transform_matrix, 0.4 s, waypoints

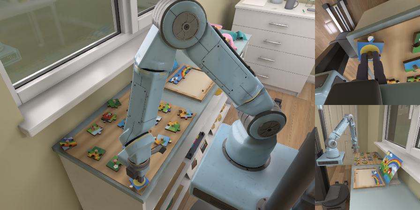R 335 274 845, 1 0 -100, 99 -12 0, 10. Base. Camera 72 604 1504, 40 -67 -63, -86 -51 0
matrix: 0.118 0.993 0.005 0.335 0.993 -0.118 0.000 0.274 0.001 0.005 -1.000 0.845; gripper: 0.010
base: 0.000 0.000 0.000

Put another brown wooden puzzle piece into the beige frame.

matrix: 0.192 0.981 0.005 0.340 0.981 -0.192 0.000 0.259 0.001 0.005 -1.000 0.864; gripper: 0.007
